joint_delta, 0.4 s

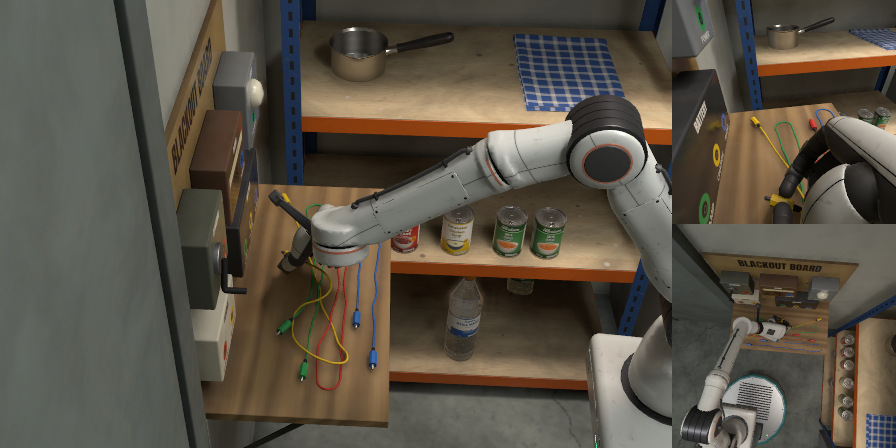R joints 1 29 98 -74 61 142, 728 -171 53, 54 -13 -83, -35 -93 -8, 0, tips 24 51 155, 26 80 157, 9 64 91, -14 61 81, -31 59 73. Torso joints 481. Base. Camera 492 1005 1160, 10 -75 -65, -99 -14 1

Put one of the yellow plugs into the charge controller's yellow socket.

R411478531449518492501t501505498i501494497m500500499r500500499l501500500 B500500500
